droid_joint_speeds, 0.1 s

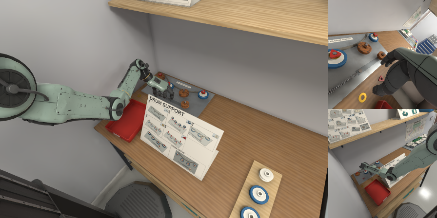R joints -25 30 62 -37 -94 92, 662 141 103, -1 0 -100, 37 -93 0, 84, tips 19 7 149, 30 108 150, 8 111 150, -13 48 79. Torso joints 821. Base. Camera 123 -403 855, 45 47 -76, 62 -77 -10

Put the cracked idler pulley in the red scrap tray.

[0.40, 0.16, -0.16, 0.02, 0.08, -0.12, 0.39, 0.002, 0.018, 0.000, 0.000, -0.012, 0.001, 0.000, -0.037, 0.000, 0.000, 0.000, 0.000, 0.000, 0.000, 0.000, 0.00]
